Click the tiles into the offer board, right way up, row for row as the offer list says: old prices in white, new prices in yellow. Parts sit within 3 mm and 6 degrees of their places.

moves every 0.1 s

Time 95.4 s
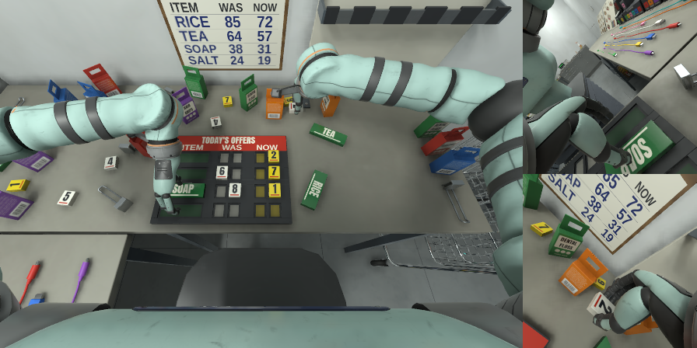C564 R520603356500600500502500600025t513519604i519555605m504556605e589554302 L445611293499600496492504600057t511496605i518427606m504426605e383557285 E500554

R467485455500471500500 L482475518500469500500
R462496449499466500500 L477475524500459500500
R460499446499464500500 L474475527500456500500
R460499445499464500500 L473475528501456500500
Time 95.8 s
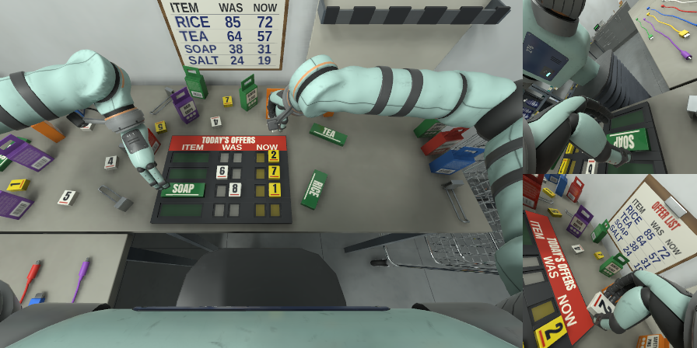C564 R505600335500600501455500589025t514519604i519556605m504556605e589554302 L436601303502600496440505580055t512495605i518427606m504426605e374548273 E500554

R461500445499464500500 L473475528501458501500
R461500445499464500500 L473475528501460501500
R461499445499464501500 L474476528501462501500
R460500446499464501500 L474479527501464501500
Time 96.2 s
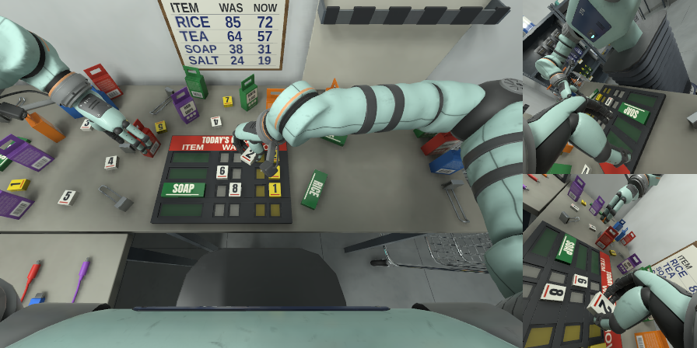C564 R487600311501600501415500553025t514519604i519556605m504556605e581557305 L423590316503600498404503528055t512495605i518427606m504426605e368539262 E500554

R461507447499465500500 L474486527501467500500
R464516450499467500500 L474494528500469500500
R472527460500474501500 L475502528500470501500
R482536472499482501500 L475509528501472502500
